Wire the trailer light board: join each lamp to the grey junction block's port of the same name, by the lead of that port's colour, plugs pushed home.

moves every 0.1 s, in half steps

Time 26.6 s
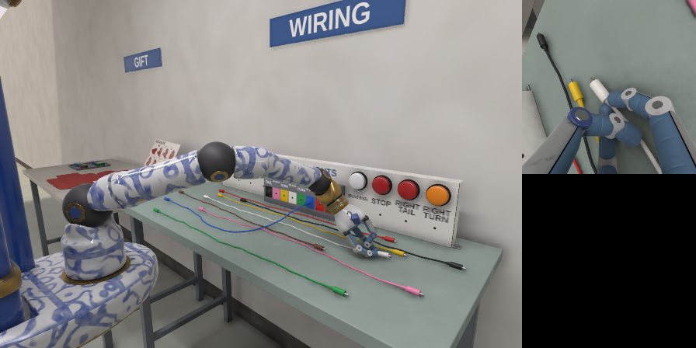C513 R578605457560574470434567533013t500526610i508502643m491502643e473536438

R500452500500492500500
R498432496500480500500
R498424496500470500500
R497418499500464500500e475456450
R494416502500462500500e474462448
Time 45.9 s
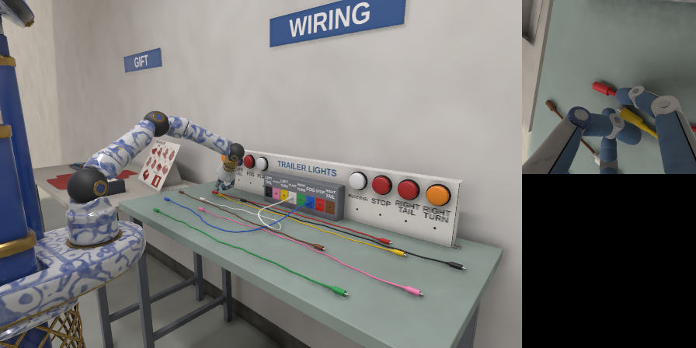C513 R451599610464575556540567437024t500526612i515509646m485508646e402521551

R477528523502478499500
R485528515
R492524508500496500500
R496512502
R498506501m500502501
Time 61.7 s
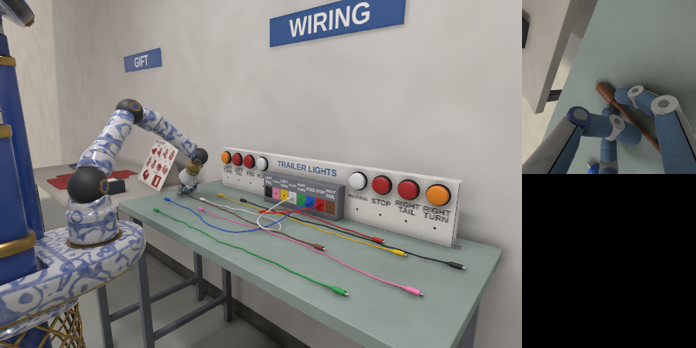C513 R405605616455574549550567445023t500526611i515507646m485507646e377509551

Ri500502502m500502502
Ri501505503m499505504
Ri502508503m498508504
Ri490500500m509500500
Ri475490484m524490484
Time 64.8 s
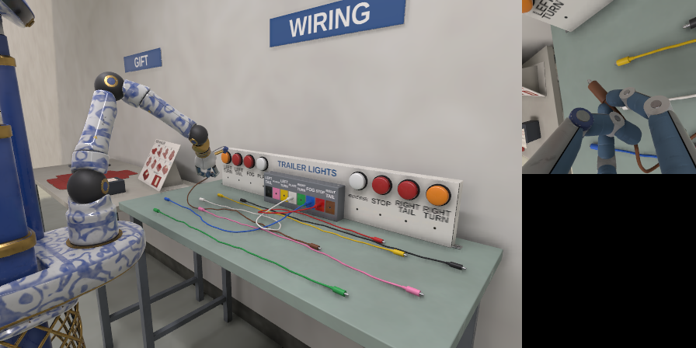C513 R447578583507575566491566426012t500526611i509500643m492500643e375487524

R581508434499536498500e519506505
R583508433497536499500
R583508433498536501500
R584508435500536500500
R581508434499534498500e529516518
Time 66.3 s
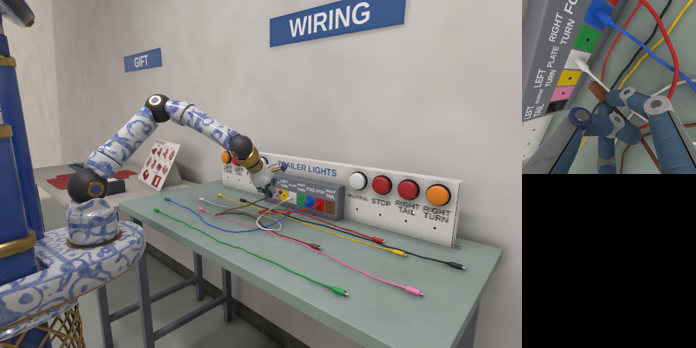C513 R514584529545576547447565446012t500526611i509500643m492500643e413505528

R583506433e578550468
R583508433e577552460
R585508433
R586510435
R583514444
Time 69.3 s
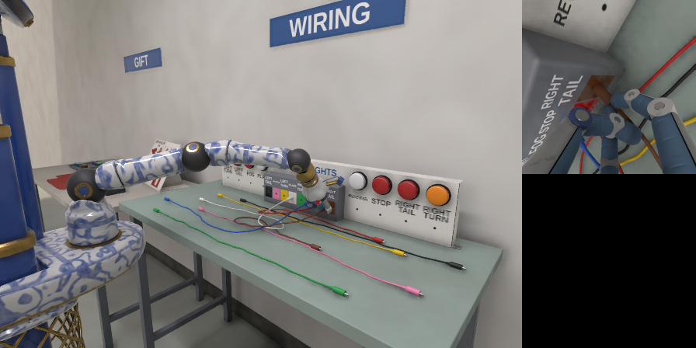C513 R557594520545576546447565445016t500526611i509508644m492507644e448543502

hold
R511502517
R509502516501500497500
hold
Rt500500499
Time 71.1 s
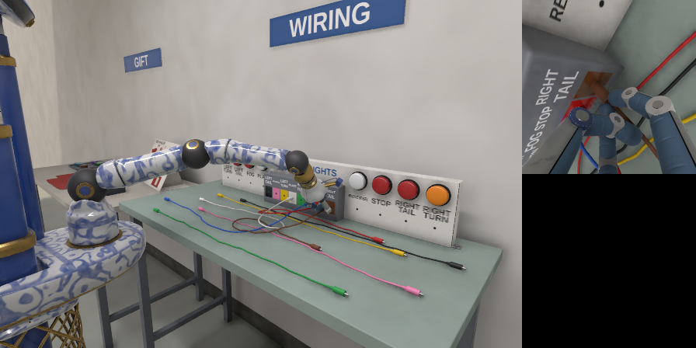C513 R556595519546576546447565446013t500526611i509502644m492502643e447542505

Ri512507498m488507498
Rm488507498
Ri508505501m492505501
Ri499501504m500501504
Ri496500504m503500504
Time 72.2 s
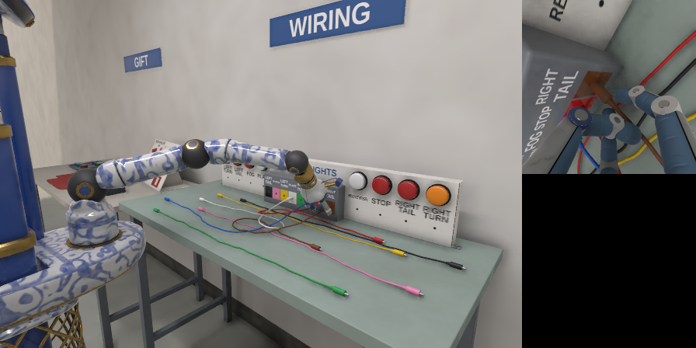C513 R555595519546576546447565446024t500526612i515509647m485509646e447542505

R489480489500496500500
R477460481500492500500
R456444488500482500500
R441446503500470500500
R426464530501464502500
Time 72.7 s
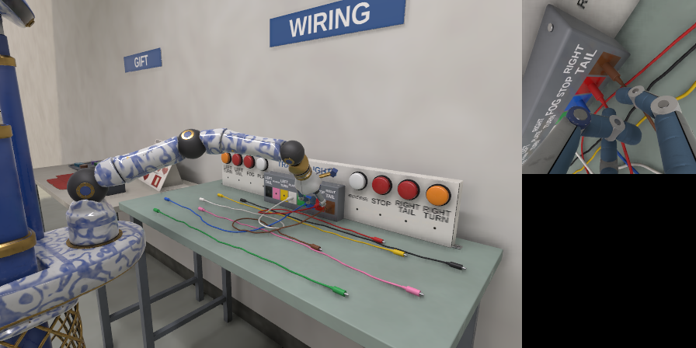C513 R547585517540575552455566440024t500526612i515509647m485509646e443532506

R419484555501460502500e472462537
R417498573501458502500e471472544
R421504576501460502500e473476539
R420504574501460502500e472478537
R419504577500460500500e475482538
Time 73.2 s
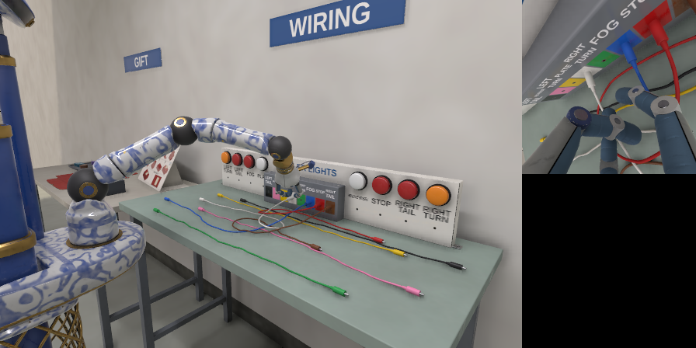C513 R526584534520575563478566428024t500526611i515509647m485509646e435523516

R419506577499458503500
R417506577499458503500
R419506577501460502500
R419504577501460502500
R421504576501458502500e473496535
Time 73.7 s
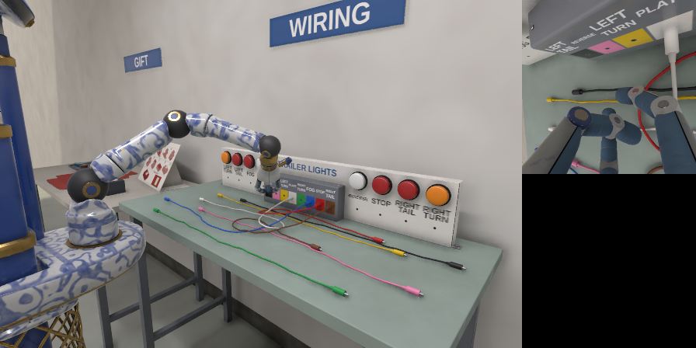C513 R503585555496575566505566425024t500526611i515509647m485509646e428518525

R423504575500460500500e475500538
R421504576500460500500e474500537
R421504576501460502500
R419504577501460502500
R421504576501460502500
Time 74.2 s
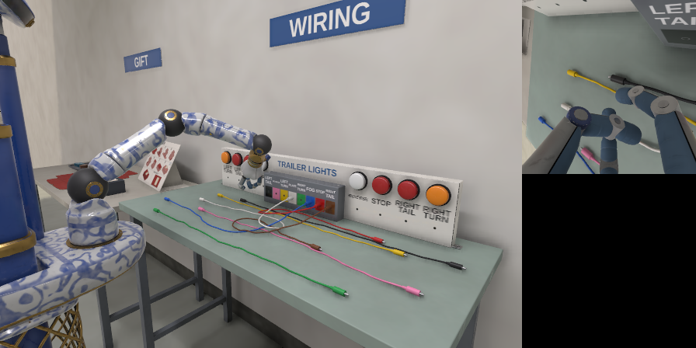C513 R482586575472575560531566432024t500526612i515509647m485509646e420518534

R421506576500460500500
R424512572500462500500e478516537
R435524563501466502500e484526535
R450538551501470502500
R466544533503480501500
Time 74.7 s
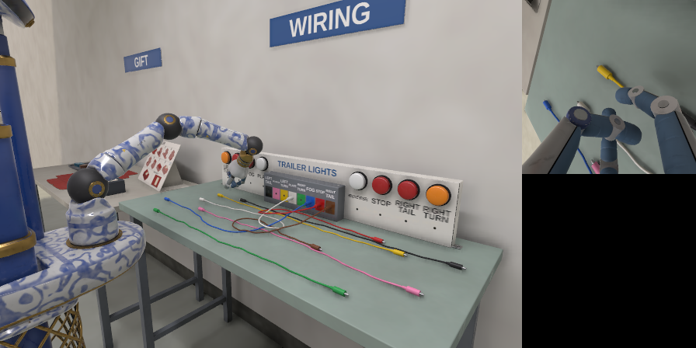C513 R463592592454575548551567446024t500526611i515509647m485509646e416523542

R480540519502488499500
R492524508
R498510501
hold
hold
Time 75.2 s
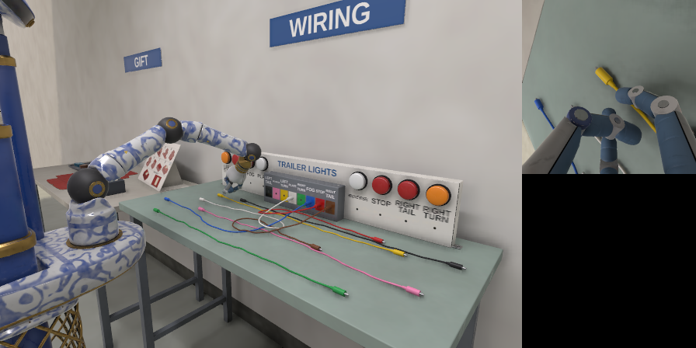C513 R460597594452574546554567449024t500526611i515509647m485509646e416525544

R487508516
R473518528498502501500
R469526530
R477528523500502500500
R488526513
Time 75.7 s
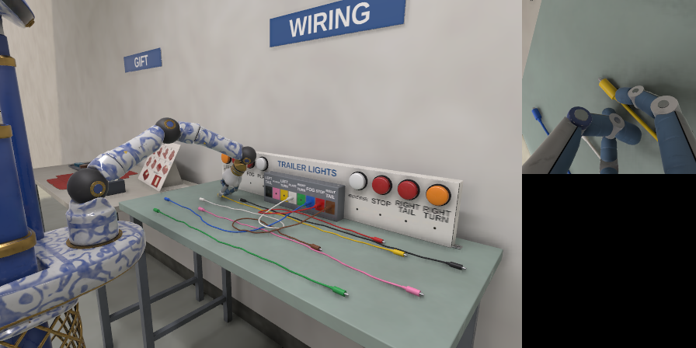C513 R455602600452574546553567448024t500526612i515509647m485509646e413526547

R494522507
hold
R498506501
Ri501504501m499504502
Ri501507502m499506503
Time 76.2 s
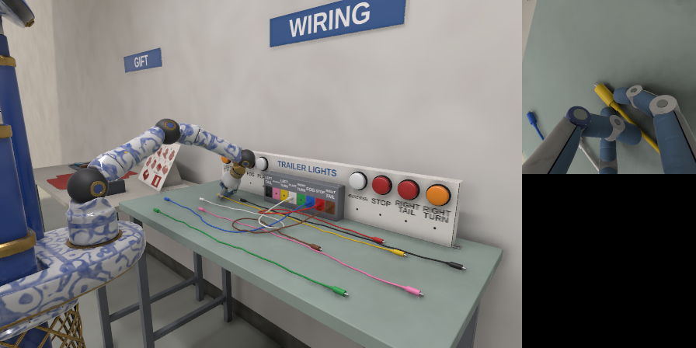C513 R454605600452574547553567448022t500526612i514506646m486507646e412527548

Ri502509502m498508503
R500506500i483494492m517493492
Ri480491488m524488483
Ri483491490m522489485
Ri487497493m518494488
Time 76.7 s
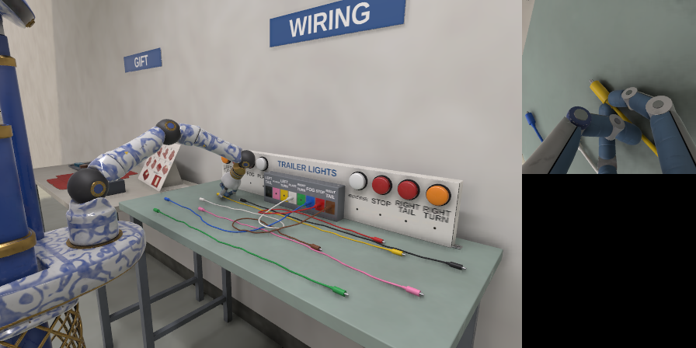C513 R454605601452574547553567448013t500526611i510501643m492500642e412527548

Rm517499490
Rm515500492
hold
hold
hold
hold
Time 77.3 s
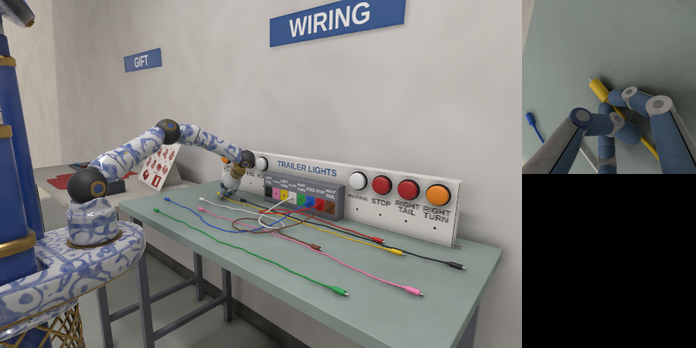C513 R454605600452574547553567448012t500526611i510502644m493500642e412527548

R501480497500506500500e490488502
R502460495500514500500
R502450495500524500500
R502452495498532501500
R499452498498536501500
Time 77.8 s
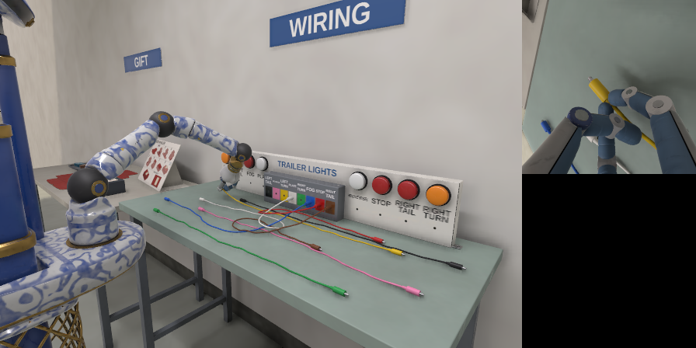C513 R455596600460575553544567440012t500526612i510502644m493500642e407519546

R495452504498538501500
R491456515498538501500
R484464524498536501500e441462498
R479476533498536501500
R475486538497538499500
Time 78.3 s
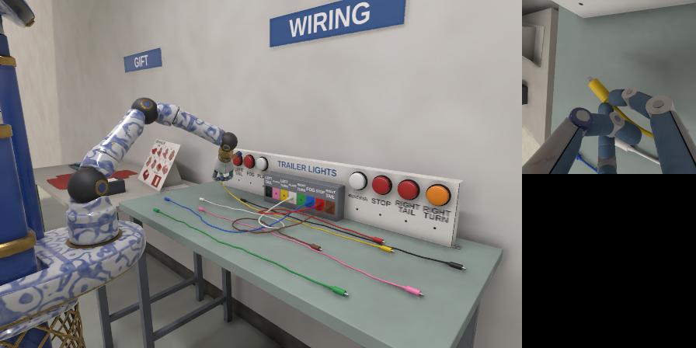C513 R453586604480575563520566428012t500526611i510502644m494500642e393507545

R473494539497538499500
R473498539498538501500
R474500541498536501500
R472502542498536501500
R472500542497538499500
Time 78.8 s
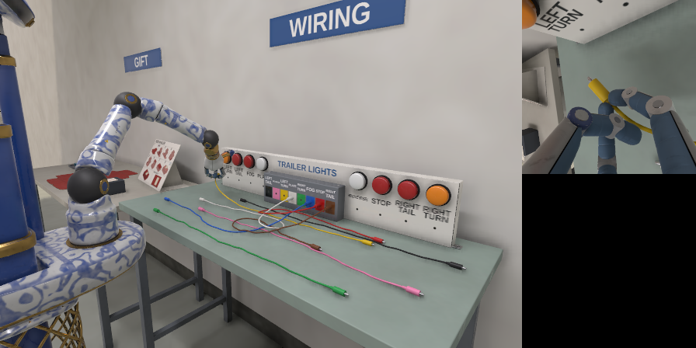C513 R446586615502577564494564424012t500526612i510502644m494500642e378503545

R472502542497538499500e437504511
R474504543498538501500e440512516
R477508544498538501500e443518519
R483512544497538499500e447526524
R490518543497538499500e450540531
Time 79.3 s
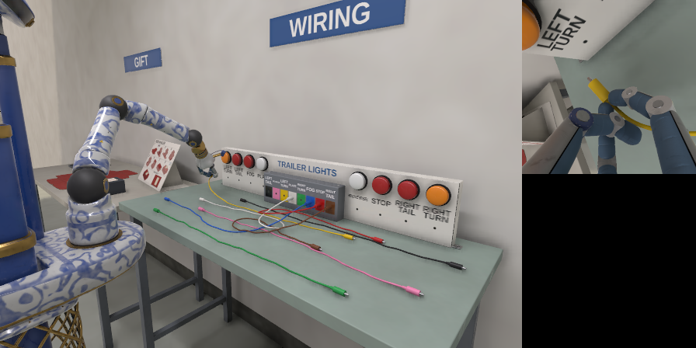C513 R441588626523578558469563429012t500526611i510502644m494500642e363506549

R500522541499538498500
R506528536500538500500
R512530530500530500500
R516528524500520500500
R512518514
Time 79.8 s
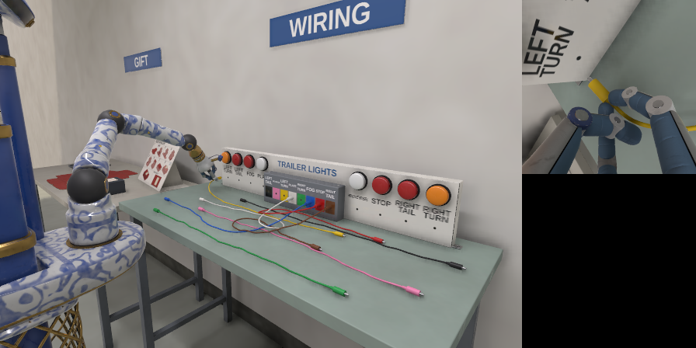C513 R443595635539578549450562440012t500526612i510502644m494500642e356520558

hold
hold
hold
hold
R509496505497500503500
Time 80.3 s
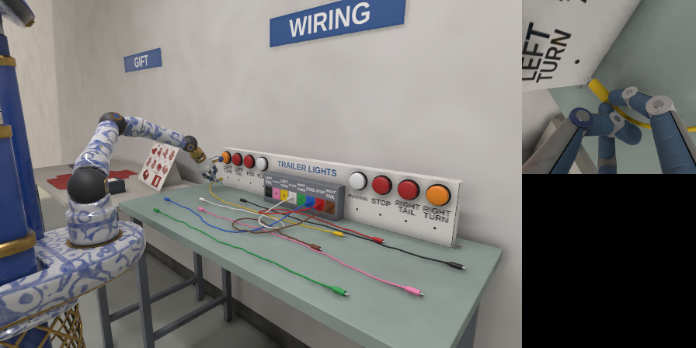C513 R444595635539578549450562440012t500526611i510502644m494500642e357521559

R519492509492500508500
R525492514492500506500
R522494512493500505500
R514498514
R509504511
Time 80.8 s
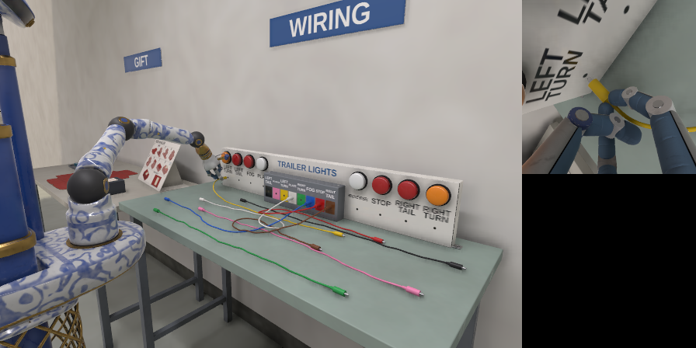C513 R449594639535582544447557437012t500526612i510502644m494500642e363525562

R506504510
R506502510
R508498510
R513494510
R516492513
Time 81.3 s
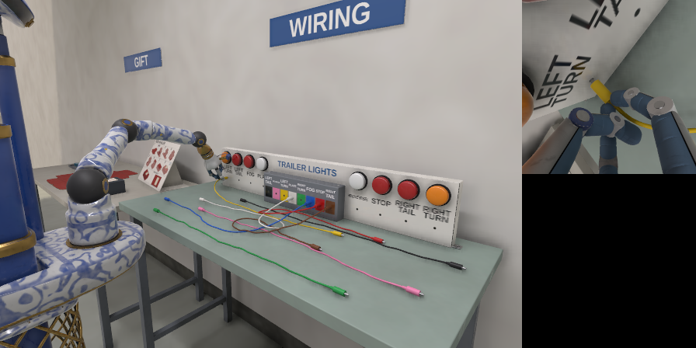C513 R451594641535583544447556437014t500526611i510505644m493503643e366527563

R518494517
R518494518
R521494519i487491492m515492490
Ri487490492m516492490
R513502510i487490492
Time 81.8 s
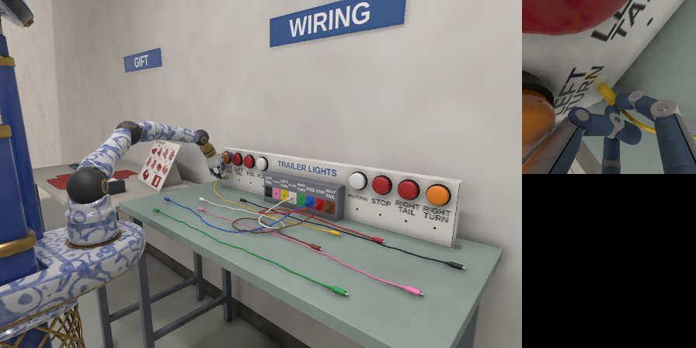C513 R452593644535583544447556437019t500526612i509512645m492509644e370530564

hold
hold
R506502504
R502504499
R498506494
R495504493
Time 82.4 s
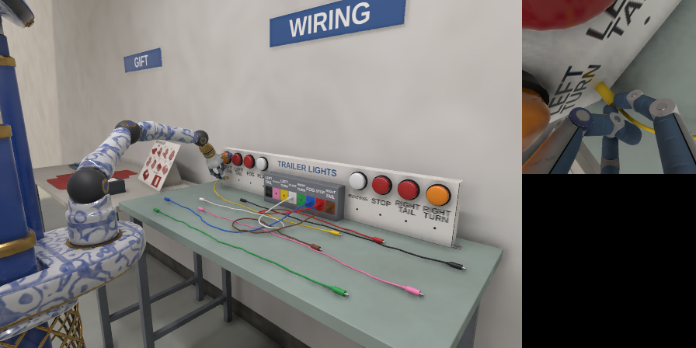C513 R452594643535583544447556437016t500526611i509508644m493505644e368529564

R498502494
hold
Ri486497493m515497491
Rm515498491
hold
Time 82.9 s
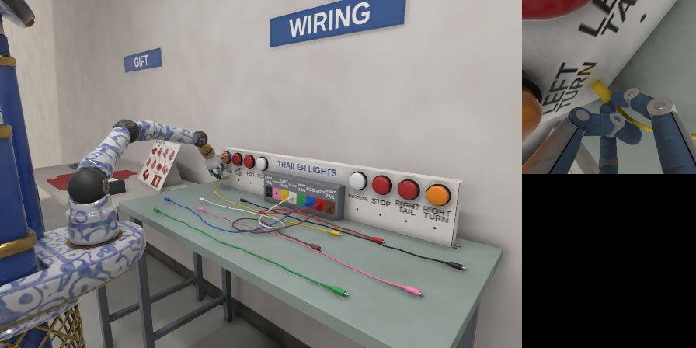C513 R452594642535582544447557437013t500526612i510505644m493503643e367528563

hold
R502498499t500500499
R502496499
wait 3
Ri504503499m496503500
Rt500500501i512507499m487507500
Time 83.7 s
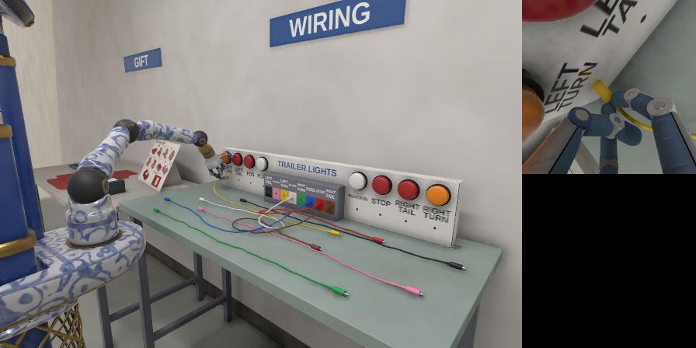C513 R452594642535582544447557437014t500526611i510506644m493503643e367528563

Ri512507498m488507499
Ri510505500m486508500
Ri501500502m496502503
Rt500500499i496498503m502499504
Ri494497503
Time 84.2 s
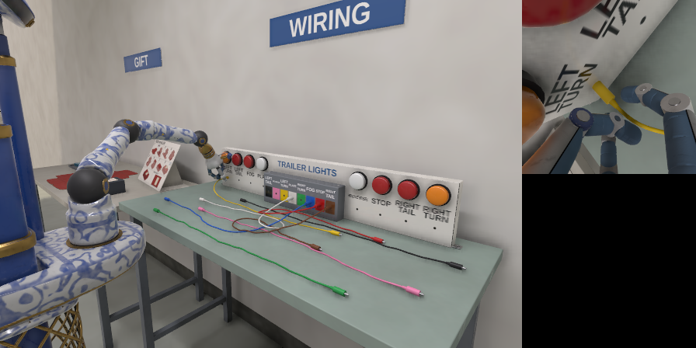C513 R452594642535582544447557437031t500526611i520511645m480511645e367528563

Rm505498502
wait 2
Rt500500501
hold
R499498498
R491482489500498500500
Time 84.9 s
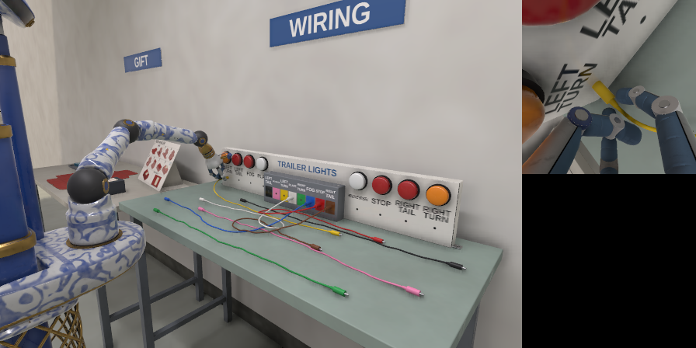C513 R452593642535582544447557437025t500526611i515509646m485509647e367528563

R484464476500496500500e477470486
R486452456502492499500
R496450437504488498500
R514464419504486498500
R534486408503484497500
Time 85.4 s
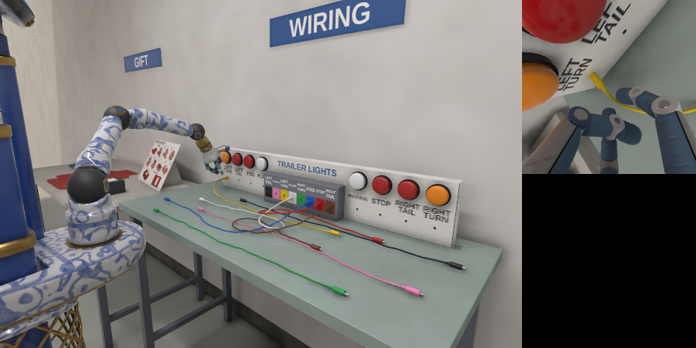C513 R450583629533581549453559434024t500526612i515509646m485509647e364513555

R547500405503482497500e541448457
R553504403502484499500
R553506403502484499500
R552506405503482497500
R554506404503482497500e556480468
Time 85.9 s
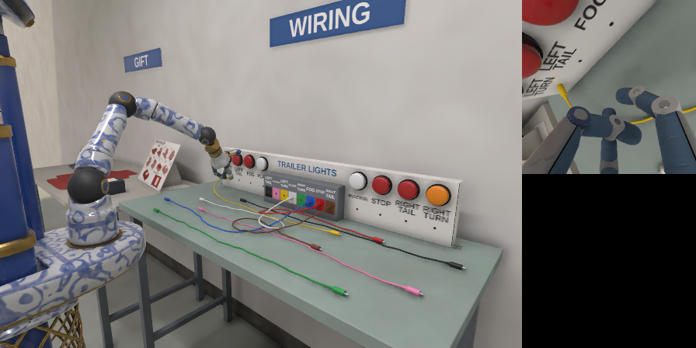C513 R463584604526578556465562430024t500526611i515509646m485509647e376501543

R553508403504484498500e557490475
R552508405504484498500e559494476
R554506404503482497500e564498476
R552508405503482497500e566506477
R550512410503484497500e565514480
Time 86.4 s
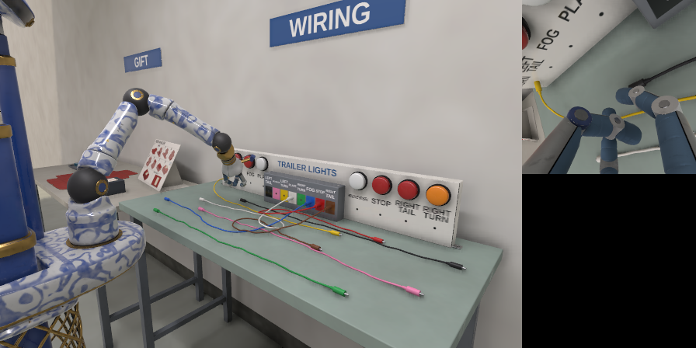C513 R477586579519576562477565428024t500526611i515509646m485509647e393500537

R546524429502486499500e566524488
R539536454502488499500e561530496
R526542485502492499500e545532505
R513538505502496499500e526528511
R505524511
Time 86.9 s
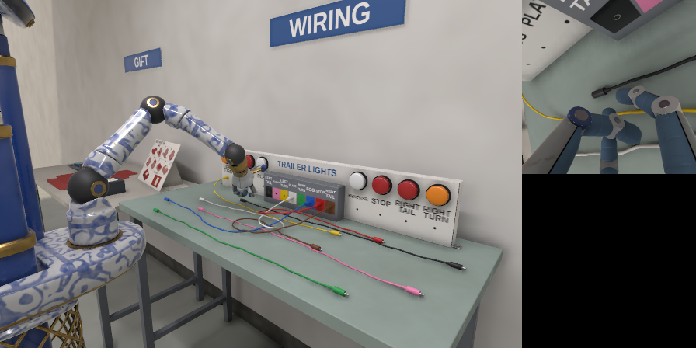C513 R485595570513574566485567427024t500526612i515509646m485509647e406507536

hold
R498500501
hold
hold
hold
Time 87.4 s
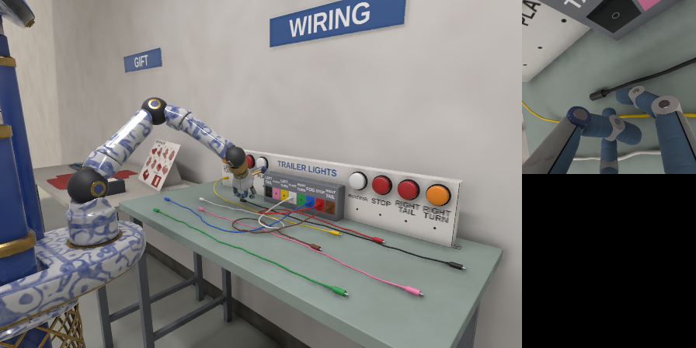C513 R485596570514574566485567427024t500526612i515509646m485509647e406508537

R509504516
R519510531
R526516541
R526518543
R521524535
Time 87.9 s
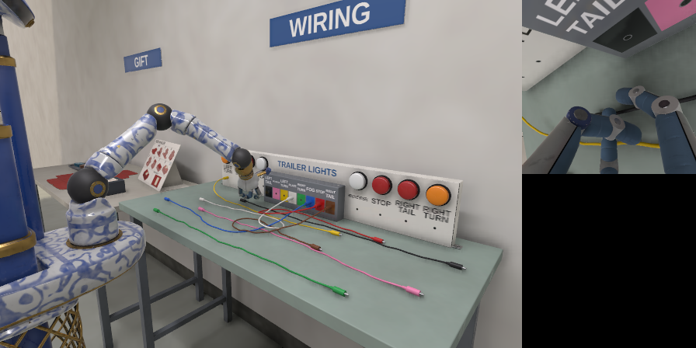C513 R490599579513575565485567427024t500526611i515509646m485509647e409513540

R515528520
R506526508
R501520502
R492512492
R485506485m499501500
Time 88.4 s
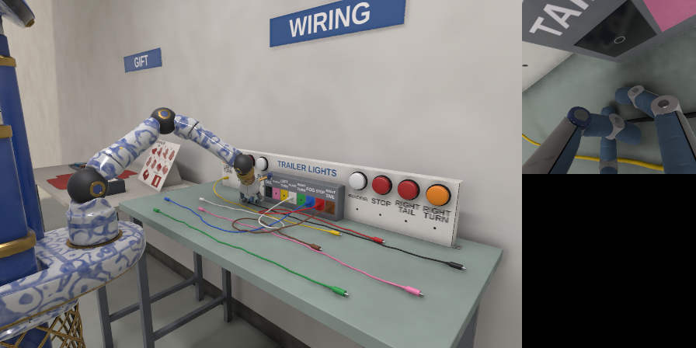C513 R491604580514574566485567427022t500526611i515507646m487507646e412517541

R478502479i500501501m497504501e487488501
R475502476i500503502m496506502e486486502
R476502478i500504502m495508502
R480500482500498500500i500506502m495508503
R489492489498494501500i501507502m495509503
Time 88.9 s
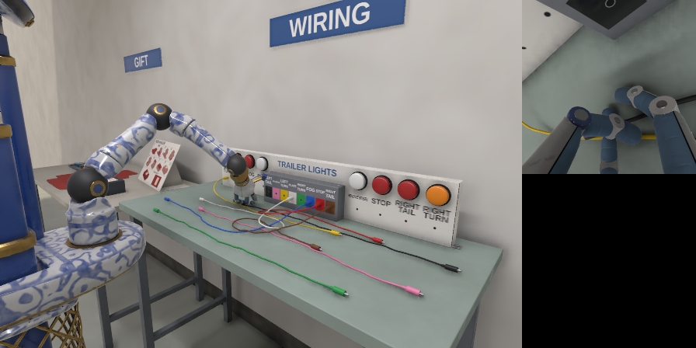C513 R485604575513574566486567427024t500526612i514509647m484509647e409513540

R496484495498490501500i501508501
R502482499500480500500i502504500m497505502
R504482498500470500500i500498499m501498500
R502486495500466500500i500495499m503494499
R500486494500466500500m504494498
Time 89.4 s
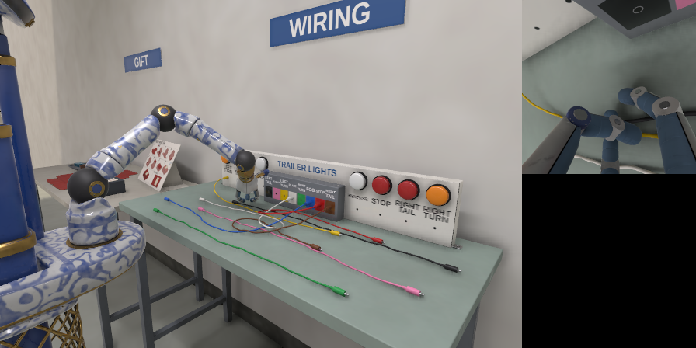C513 R485600574499574567502567426028t500526611i516511647m483512648e413514538

R497488493500466500500i499497499m503496498
R496492491500464500500
R495494489500464500500e529526492
R495494487500466500500
R495496489500466500500
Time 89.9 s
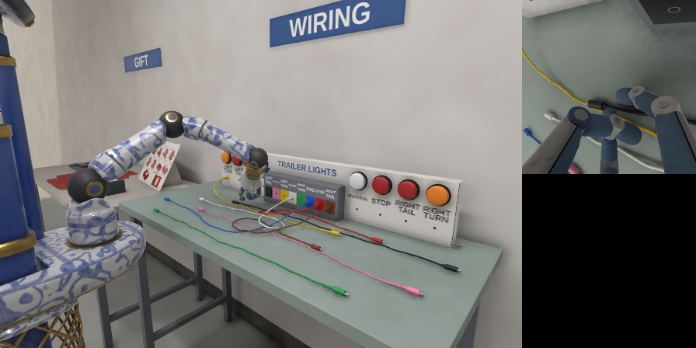C513 R483598571478575563526566430025t500526611i515509647m485509647e421520535

R495498489501466502500
R495498489501466502500
R495498489500468500500
R495496493500478500500
hold
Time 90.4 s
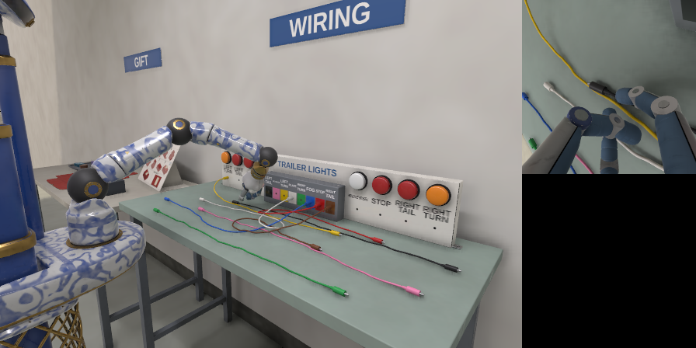C513 R482597569462575555542567438024t500526612i515509647m485509647e427526532

hold
R500500500
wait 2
R500500500
hold
R501500502
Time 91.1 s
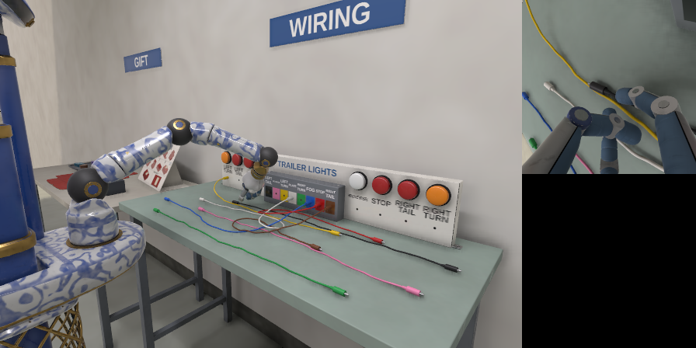C513 R482597569462575555542567438024t500526612i515509647m485509647e428526532

hold
hold
hold
R510504492502498499500
R523506482502496499500
R533508476500494500500
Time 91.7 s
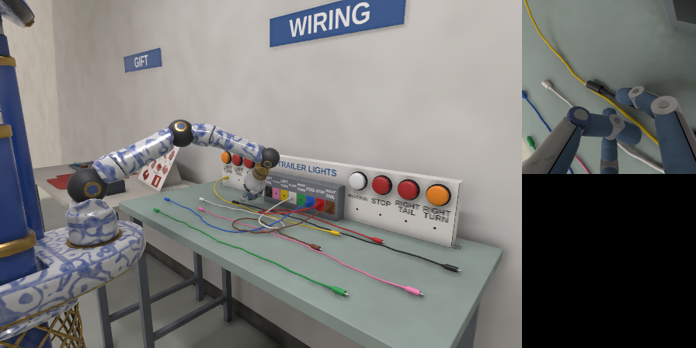C513 R484598568462574555543567439024t500526612i515509647m485509647e430528530

R537512474500494500500
R528520480
R517526489
R507524497
R502520499
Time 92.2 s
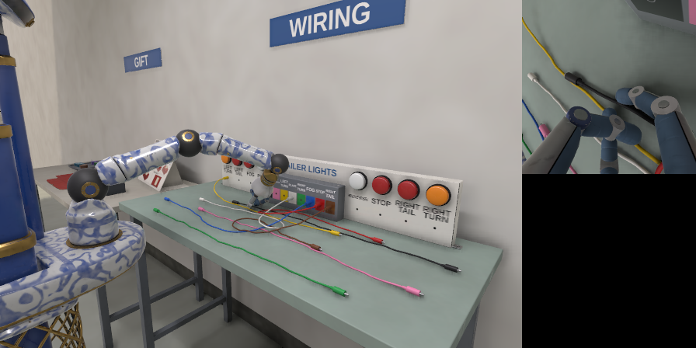C513 R490603563460574554544567441024t500526611i515509647m485509647e436536526

R493510503
R484504509e488494518
R482502514i501501501
R482502514i501502501m498502501
R482502514i502503502
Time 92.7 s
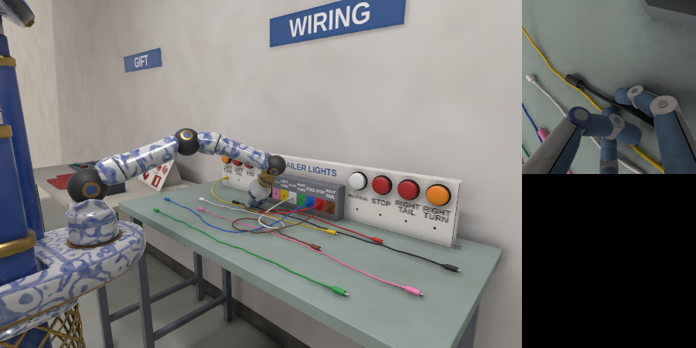C513 R487604565460574554544567441022t500526611i514508646m486508646e434534529

R480502515i502504502
R480502515i503505502
R481502512i503506502
R481502512i503507502m499501501
R481504512i503507501
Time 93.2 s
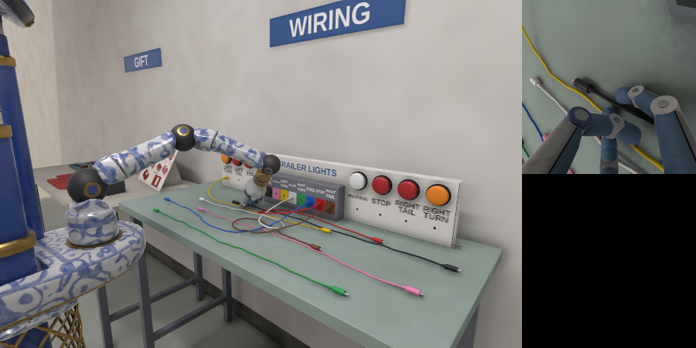C513 R483604568461574554545567441024t500526612i515508647m486508646e430531532

R481504512
R481504512i502507501
R483504511i502506502
R481504512i501504502
R481504512i501503503
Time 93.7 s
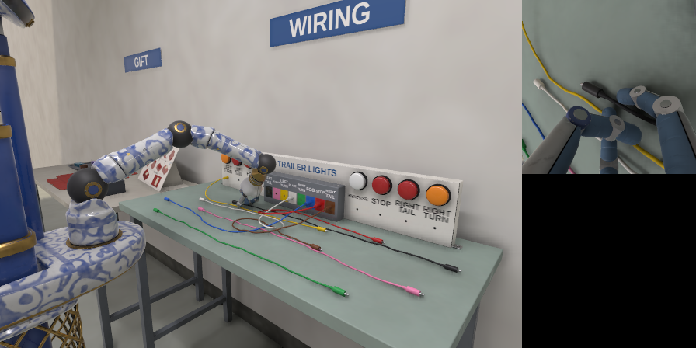C513 R479604570461574554545567441024t500526611i515510646m486508647e427528534

R479504513i501502504
R481504512i501502504
R481504512i502502503
R488508507i503504502
R493510505i504506500
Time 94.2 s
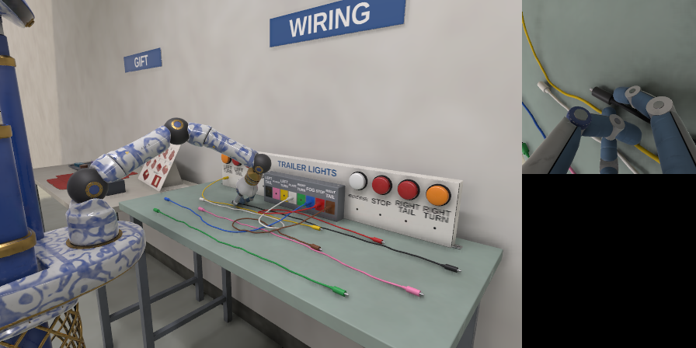C513 R475604573461574554545567441022t500526611i514506648m486508646e424526536

R497510503i504508498m498501500
Ri505511497m497503501
Ri505513498m495506502
Ri504514501m494509504
Ri503513505m493511504
